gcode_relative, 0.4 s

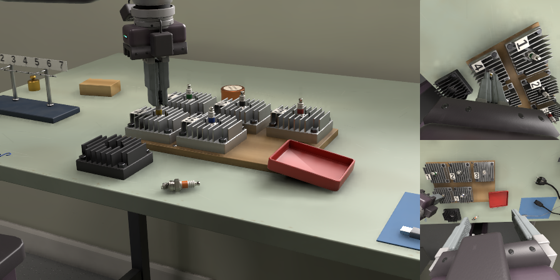R 391 -248 278, 0 0 -100, 0 -100 0, 94. L 428 -12 77, 0 0 -100, 67 -74 0, 5. Camera -509 -449 379, 88 32 -35, 34 -94 -3

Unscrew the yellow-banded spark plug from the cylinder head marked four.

T1 G91 G1 X-0.1 Y-0.4 Z-0.1
T2 G91 G1 X1.8 Y0.3 Z8.5 A0.1 B-0.5 C24.1 S2.9
